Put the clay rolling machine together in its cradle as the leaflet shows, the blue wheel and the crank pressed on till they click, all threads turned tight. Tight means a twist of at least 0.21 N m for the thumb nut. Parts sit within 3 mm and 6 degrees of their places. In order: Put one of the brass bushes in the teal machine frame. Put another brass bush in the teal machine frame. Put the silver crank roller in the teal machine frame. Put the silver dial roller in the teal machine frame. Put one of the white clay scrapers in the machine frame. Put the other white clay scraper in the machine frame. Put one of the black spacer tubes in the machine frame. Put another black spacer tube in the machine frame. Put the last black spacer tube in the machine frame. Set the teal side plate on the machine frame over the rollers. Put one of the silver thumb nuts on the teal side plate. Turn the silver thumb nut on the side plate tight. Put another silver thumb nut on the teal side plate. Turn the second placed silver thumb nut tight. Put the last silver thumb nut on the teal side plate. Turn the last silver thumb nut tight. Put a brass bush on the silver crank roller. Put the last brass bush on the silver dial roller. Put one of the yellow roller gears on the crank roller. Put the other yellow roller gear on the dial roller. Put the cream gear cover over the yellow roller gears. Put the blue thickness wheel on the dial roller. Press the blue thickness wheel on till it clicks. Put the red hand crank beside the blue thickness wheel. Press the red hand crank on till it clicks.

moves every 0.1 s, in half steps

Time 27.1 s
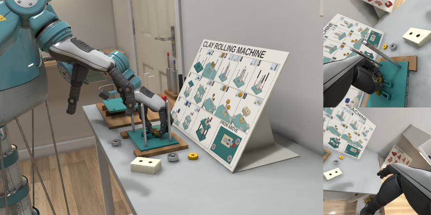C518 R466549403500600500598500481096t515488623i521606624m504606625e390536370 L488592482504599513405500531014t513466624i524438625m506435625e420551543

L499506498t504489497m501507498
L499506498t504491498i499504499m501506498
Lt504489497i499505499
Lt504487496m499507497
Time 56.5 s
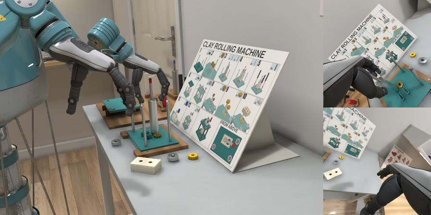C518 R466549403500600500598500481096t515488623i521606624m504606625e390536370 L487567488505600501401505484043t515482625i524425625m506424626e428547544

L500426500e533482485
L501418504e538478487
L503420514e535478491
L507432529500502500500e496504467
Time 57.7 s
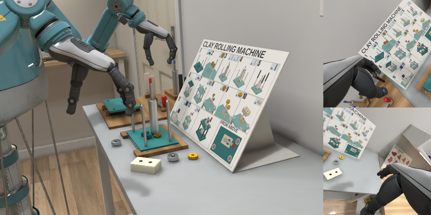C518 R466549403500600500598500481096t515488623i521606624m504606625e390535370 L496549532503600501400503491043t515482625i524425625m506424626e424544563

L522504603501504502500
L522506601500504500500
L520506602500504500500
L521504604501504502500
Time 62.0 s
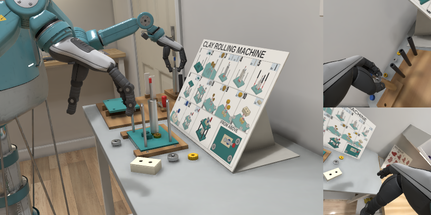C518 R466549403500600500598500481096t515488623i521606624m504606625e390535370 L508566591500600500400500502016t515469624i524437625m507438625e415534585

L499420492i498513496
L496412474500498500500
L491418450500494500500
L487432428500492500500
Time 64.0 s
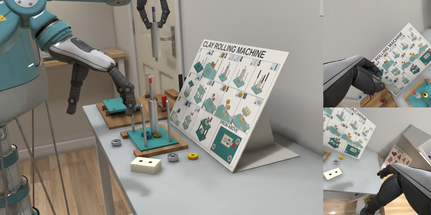C518 R466549403500600500598500481096t515488623i521606624m504606625e390536370 L492516499501600501404501472016t515469624i525437625m507437625e462490564

L481494400498488501500e532442406
L486526413498490501500e521466421
L490564435e510482449
L493590464e504490473
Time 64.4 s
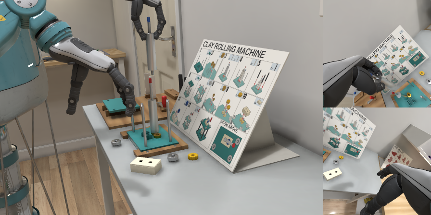C518 R466549403500600500598500481096t515488623i521606624m504606625e390536370 L489526482500600501406500467016t515469624i525437625m507437625e467481547

L497598486e501506487
L499604496e500534494
L499606498e499550496
L500600500e496552495
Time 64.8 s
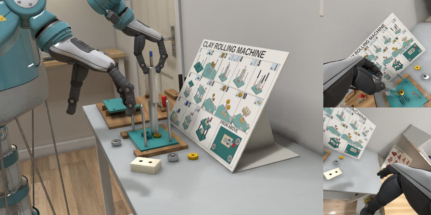C518 R466549403500600500598500481096t515488623i521606624m504606625e390536370 L489548481500600500406500467016t515469624i525437625m507437625e467487545

L500590500e494548496
L498574501e494540496
L498556501e496530495
L500534500
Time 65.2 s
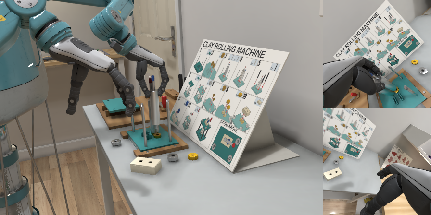C518 R466549403500600500598500481096t515488623i521606624m504606625e390536370 L489563481500600500406500467016t515469624i525437625m507437625e466496543

hold
Lt504474490m499512495
hold
hold
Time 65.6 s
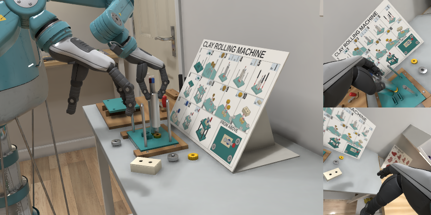C518 R466548403500600500598500481096t515488623i521606624m504606625e390536370 L489564481500600500406500467016t516469624i525437625m507437625e466497543

hold
L501502502
L499506503501500497500
L498510505
L497510503504500499500
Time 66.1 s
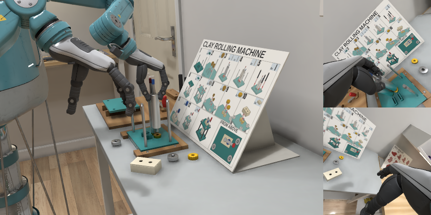C518 R466549403500600500598500481096t515488623i521606624m504606625e390536370 L489565482501600500406501467016t516469624i525437625m507437625e465498543

L499508503
L499508503501500497500
L499506503
L500506500
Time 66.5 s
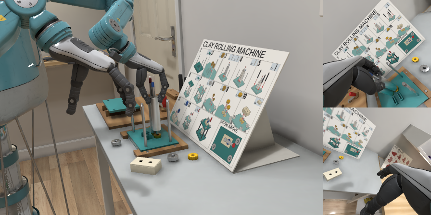C518 R466549403500600500598500481096t515488623i521606624m504606625e390536370 L488567482502600502406503467016t516469624i525437625m507437625e465499543

L500506500
L500506500
L500506500
L500508500
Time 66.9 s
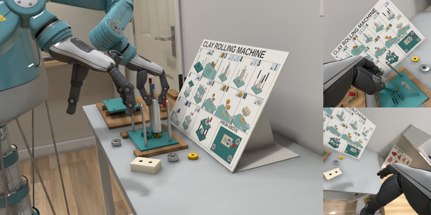C518 R466549403500600500598500481096t515488623i521606624m504606625e390536370 L488569482502600502406503467016t516469624i525437625m507437625e465500543

L500510500
L500510500
L500506500
L500502500
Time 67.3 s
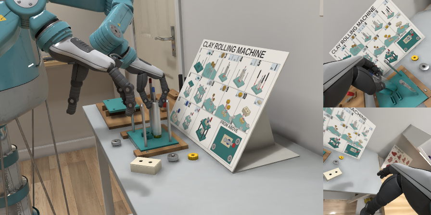C518 R466549403500600500598500481096t515488623i521606624m504606625e390536370 L488571482502600502406503467016t516469624i525437625m507437625e465501543

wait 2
L499500498t502483494i498509497m499508497
Lt500496499i499502499m500502499
L500500500t500501500i500499500m500499500
Lt500501500i500499500m500498500
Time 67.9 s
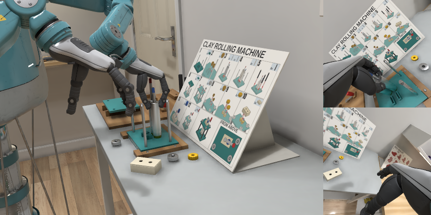C518 R466549403500600500598500481096t515488623i521606624m504606625e390536370 L488571482502600502406503467020t516471625i525435625m507436625e465501542

Lt500501500i500498500m500498500
Lt500502500i500498500m500498500
Lt500505500i500495500m500495500
Li499496500
Li499498500
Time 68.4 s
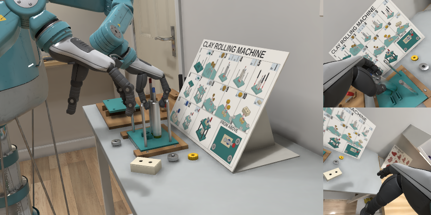C518 R466549403500600500598500481096t515488623i521606624m504606625e390536370 L488571482502600502406503467027t516474625i525431625m507432625e465501542

Lt499501500
L500494500
L500474500m500501500
L500450500e507470506
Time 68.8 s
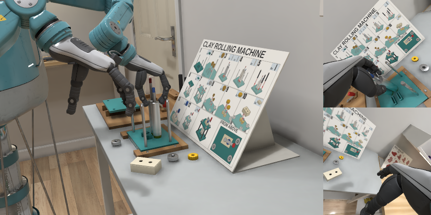C518 R466549403500600500598500481096t515488623i521606624m504606625e390536370 L488569482502600502406503467030t515476625i524430625m507430625e465500543

L500426500e509456507
L500412504501502502500e508450514
L499416515501506502500e503452531
L499436530500514500500e497460548
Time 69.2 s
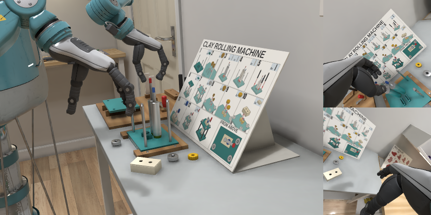C518 R466548403500600500598500481096t515488623i521606624m504606625e390536370 L488552484502600502405502469030t515476625i524430625m507431625e466490547

L500472556500526500500e485474579
L499500575501534502500e473482607
L496512585501536502500
L496514583500538500500
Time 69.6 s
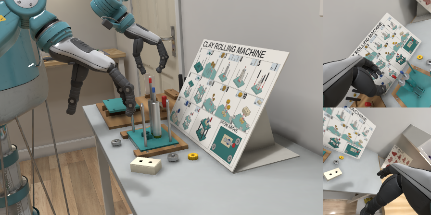C518 R466549403500600500598500481096t515488623i521606624m504606625e390536370 L488549500502600501400502495030t515476625i524430625m507431625e461486567

L496512583500538500500
L496512583501538502500
L496512583501536502500
L496512583500536500500
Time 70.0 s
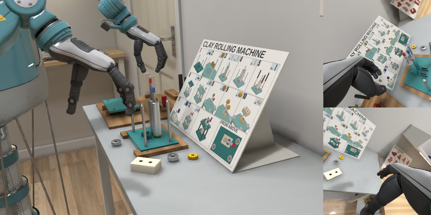C518 R466549403500600500598500481096t515488623i521606624m504606625e390536370 L487552518502600501403501523030t515476625i524430625m507431625e445485590

L497512582500538500500
L498512584501538502500
L496512585501538502500
L496512583501538502500
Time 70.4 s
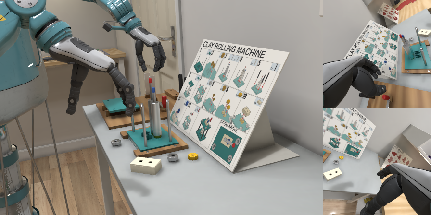C518 R466549403500600500598500481096t515488623i521606624m504606625e390536370 L486555537501600501413501549030t515476625i524430625m507431625e426484604

L497512582501538502500
L497512582500538500500
L498512584500538500500
L498512584500538500500
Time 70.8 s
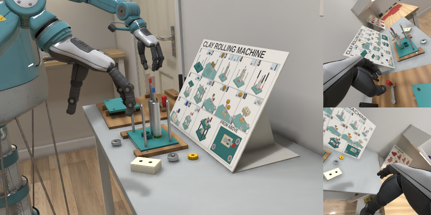C518 R466549403500600500598500481096t515488623i521606624m504606625e390536370 L485557555501600500429500571030t515476625i524430625m507431625e414484609

L497512582501540502500
L495512581501540502500
L496512579500540500500
L497512576500538500500
